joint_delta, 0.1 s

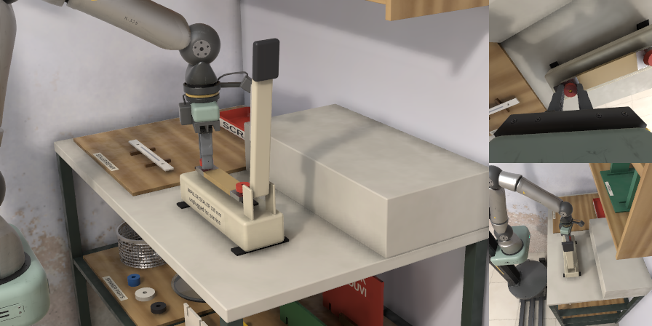R joints -12 11 -27 110 6 60 0, 462 -92 99, 0 0 -100, -31 -95 0, 24. Torso joints 391. Base. Camera -122 -1436 645, 41 84 -36, 89 -46 -4

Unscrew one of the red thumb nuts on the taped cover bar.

R535497539500491500218490
